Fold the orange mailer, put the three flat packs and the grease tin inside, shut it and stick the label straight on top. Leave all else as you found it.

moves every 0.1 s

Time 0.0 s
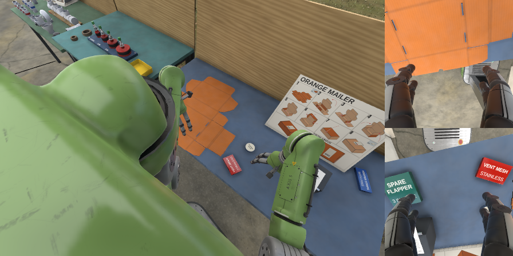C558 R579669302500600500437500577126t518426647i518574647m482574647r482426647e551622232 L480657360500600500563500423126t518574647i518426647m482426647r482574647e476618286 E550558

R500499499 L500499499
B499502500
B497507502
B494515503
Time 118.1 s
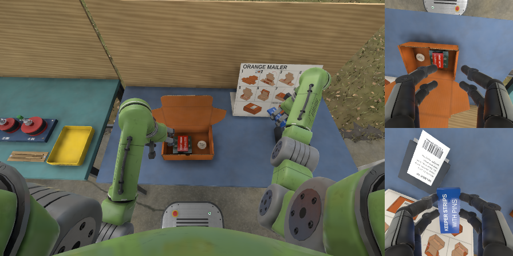C560 R607666358501600500409500458038t518473646i518527646m482527646r482473646e572612290 L468647321508597521400509497045t519531646i518470647m482469647r482530647e448618240 E500560

B494518501
hold
Ri499465485m499464485r499535485
hold
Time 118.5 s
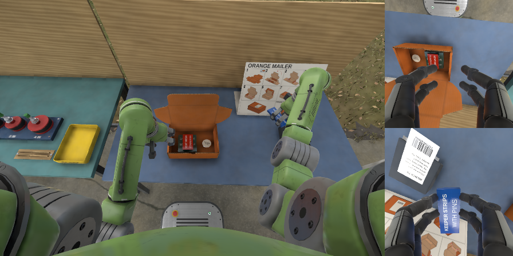C560 R607666358500600500409500458038t518473646i518527646m482527646r482473646e572612290 L468647321508597521400509497045t519531646i518470647m482469647r482530647e448618240 E500560

hold
hold
hold
R477499489500502500500t501524490i499465485m499465485r499535485 L485498513500505500500t500498501i500504500m500503500r500496500
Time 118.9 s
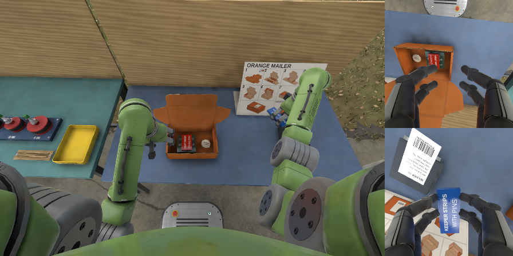C560 R606666358500600500409500458038t518473646i518527646m482527646r482473646e570612290 L467647320507597521400508497045t519531646i518470647m482469647r482530647e446618239 E500560

R459503480500505500500i499466486m499465486r499534486 L474497528499510501500t500492501i500505500m500509500r500494500
R451505476500506500500t500524491i499466486m499466486r499534486 L469497534498512502500t500496500i500505500m500505500
R450504477500506500500t500523491i499466486m499466486r499534486 L470496534499514502500t499494500i500505500m500505500r500494500
R450505477499505501500i499466486m499465486r499534486 L471495533499516502500t499498500i500502500m500501500r500498500
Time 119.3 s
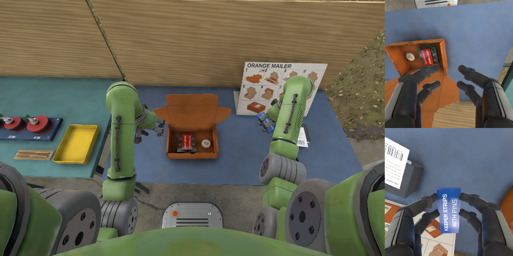C560 R588668349501600501406501465038t519474646i518527646m482527646r482474646e559617277 L456646334509598517401507514034t519525647i518475647m482475647r482524647e448617253 E500560

R451505477499505501500i499466486m499466486r499534486 L471493532499519503500t500493499i500508498m500508498r500492498
R451504477499506501500i499466486m499466486r499534486 L471491531498522503500t500498500i500502500m500502500r500498500
R450504477499506501500i499466486m499466486r499534486 L474491528498522503500t500496499i500506499m500505499r500494499
R450505479499506501500i499466486m499465486r499534486 L484494517499514502500t500501500i500499501m500499501r500501501
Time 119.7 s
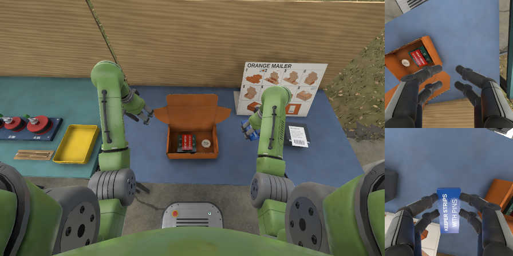C560 R567670340501600501404501473038t519474646i518527646m482527646r482473646e551619265 L444643347511599510410505542024t518520646i518480646m482480646r482519646e446612271 E500560

R450505482499506501500i499466486m499465486r499534486 L494497506
R449504486500505501500i499466486m499466486r499534486
R448504489500505501500i499466486m499466486r499534486
R447504493500505501500i499466486m499466486r499534486 Lr500501500
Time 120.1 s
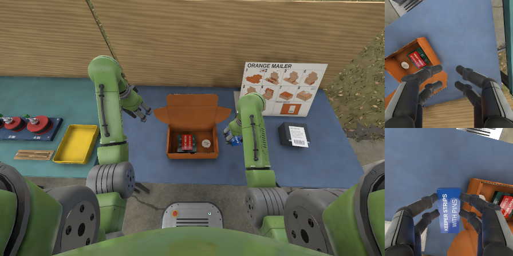C560 R545671334501600501402501481038t519474646i518527646m482527646r482473646e547619257 L443642349510599510411505546026t518521646i518479647m482479647r482520647e445611273 E500560

R447504496499505501500i499466486m499466486r499534486
R446504499499505501500e491500508
R446504499500506501500e490500510 L500500499
R446504499500506501500e488499511
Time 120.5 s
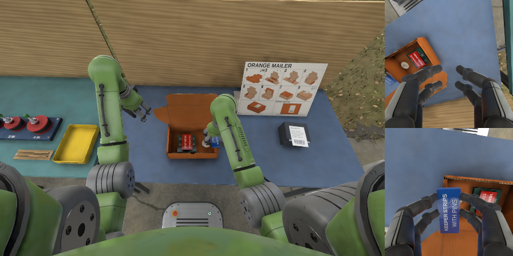C560 R523673333501600500401501489038t519474646i518527646m482527646r482473646e543618259 L443642349510599510411504546026t518521646i518479647m482479647r482521647e445611273 E500560

R446503498500505501500e486497513
R446503498500505501500e484497515
R448505499500505501500e482498515
R457513502500504501500
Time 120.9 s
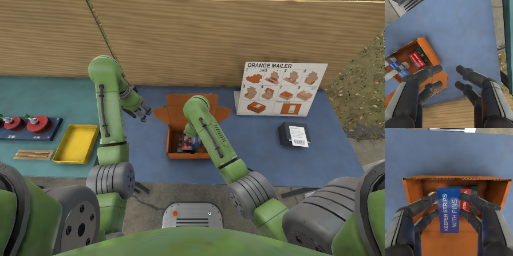C560 R500675333501600500400501497038t519474646i518527646m482527646r482473646e536616266 L443642349510599510411504546026t518521646i518479647m482479647r482521647e445611273 E500560

R469523505500503501500
R483533504
R494539502
R500532500
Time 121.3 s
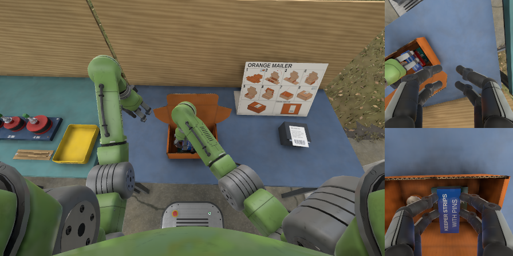C560 R491688335501600499400501499038t519474646i518527646m482527646r482473646e532620270 L443642349510599510411504546026t518521646i518479647m482479647r482521647e446611272 E500560

R502519499
R502508499
R500502499501500501500
R500500499
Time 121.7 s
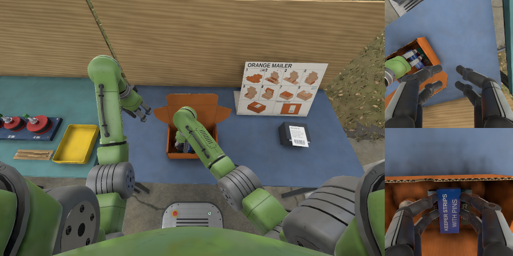C560 R491693335500600500400500499038t519474646i518527646m482527646r482473646e532622270 L443642349510599510411504546026t518521646i518479647m482479647r482521647e445611273 E500560

hold
hold
hold
L502499499
R502500500
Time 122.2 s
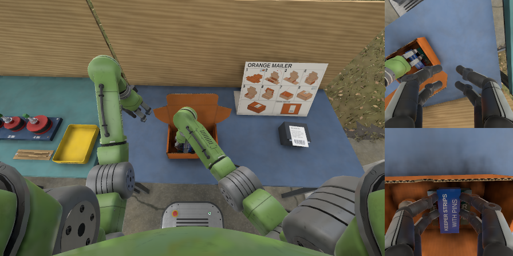C560 R491693335500600500400500499038t519474646i518527646m482527646r482473646e532622270 L443642349510599510411504546026t518521646i518479647m482479647r482521647e445611273 E500560

L502499499
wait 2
R501499499t500520493i499470489m499470489r499529489
Rt500509498i500487497m500487497r500513497
Rt500499500i500500501m500500501r500500501
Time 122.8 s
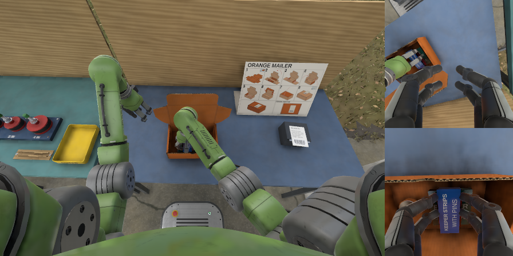C560 R492693335500600500400500499039t519473646i518528646m482527646r482473646e532622270 L444642349510599510411504546026t518521646i518479647m482479647r482521647e446611273 E500560

R501495499t500499500i500501500m500501500r500499500
R501477499t500499500i500501500m500501500r500499500
R501458498t500499499i500501499m500501499r500499499
R509454496500499500500t500496499i500503499m500504499r500496499
